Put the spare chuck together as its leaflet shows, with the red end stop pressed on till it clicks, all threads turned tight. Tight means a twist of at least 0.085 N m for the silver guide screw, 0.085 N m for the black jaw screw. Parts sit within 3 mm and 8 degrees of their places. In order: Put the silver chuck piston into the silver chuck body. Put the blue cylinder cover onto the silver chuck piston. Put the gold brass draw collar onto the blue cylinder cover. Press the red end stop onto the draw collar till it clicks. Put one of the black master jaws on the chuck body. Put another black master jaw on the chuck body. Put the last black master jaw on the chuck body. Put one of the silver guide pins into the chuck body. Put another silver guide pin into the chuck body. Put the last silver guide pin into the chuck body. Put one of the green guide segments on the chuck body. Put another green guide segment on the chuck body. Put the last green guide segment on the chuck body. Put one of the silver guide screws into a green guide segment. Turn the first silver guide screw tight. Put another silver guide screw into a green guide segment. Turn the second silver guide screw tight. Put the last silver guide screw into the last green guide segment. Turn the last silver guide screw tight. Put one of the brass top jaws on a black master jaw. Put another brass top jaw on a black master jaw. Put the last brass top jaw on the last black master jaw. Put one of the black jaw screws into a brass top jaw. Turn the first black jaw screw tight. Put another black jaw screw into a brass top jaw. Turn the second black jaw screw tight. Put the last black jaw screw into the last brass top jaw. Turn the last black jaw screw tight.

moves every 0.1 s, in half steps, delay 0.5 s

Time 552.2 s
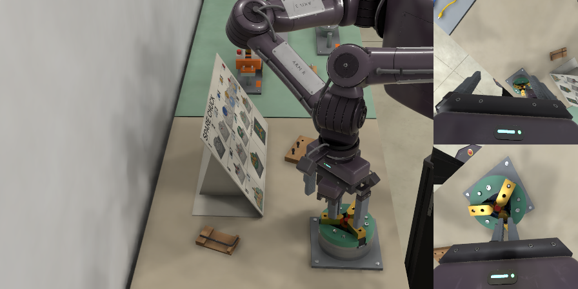C538 R557768521500600500430500429009e510659562 L544704460500600500437500578110e617621447

R503500502500604500500
R503500502500602500500
R503500502500602500500
R501500503500604500500e501520510
R502500501500604500500
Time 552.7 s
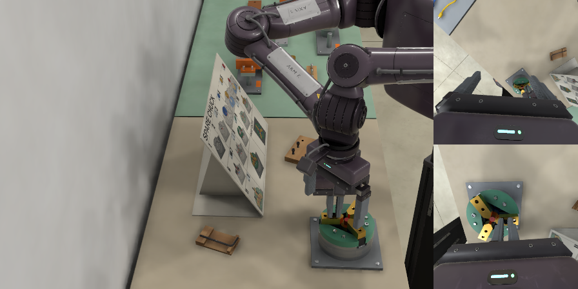C538 R557768521500600500401500512009e509664565 L544704460500600500437500578110e617621447

R502500501500604500500e501514506
R502500501500604500500e499494497
R502500501500604500500
R502500501500604500500e500500500
R502500501500604500500e499494497
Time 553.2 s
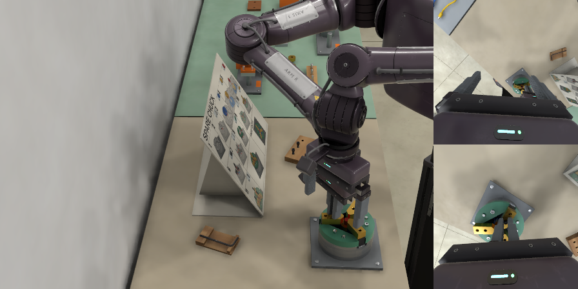C538 R557768522500600500466500594009e508672569 L544704460500600500437500578110e617621447

R502500501500604500500
R503500499500604500500e500502500
R502500501500604500500e502492494
R502500501500604500500
R502500501500604500500
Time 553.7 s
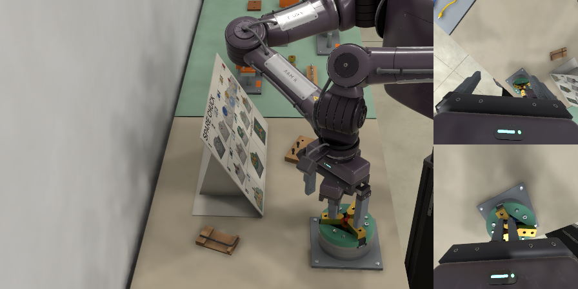C538 R557768522500600500561500579009e508671569 L544704460500600500437500578110e617621447

R502500501500596500510e501520510
R502500501500562500507
R502500501500524500500
hold
R502500501500492500500
